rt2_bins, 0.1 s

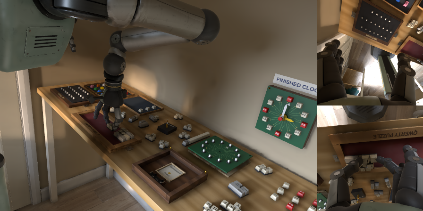R 325 -113 879, 2 3 -100, 33 94 4, 29, tips 0 -25 145, 23 79 145, 0 22 146, -23 79 145. L 477 321 1082, 0 0 -100, 0 -100 0, 126, tips 0 76 145, 23 -74 147, 0 -74 147, -23 -74 147. Base. Camera -318 -627 1317, 82 41 -39, 49 -86 12

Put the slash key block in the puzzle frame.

0 128 128 128 128 128 128 226 128 128 128 128 128 128 128 128 128 128 128 128 128 128 128 128 128 128 0 128 128 128 128 128 128 128 128 128 128 128 128 128 128 128
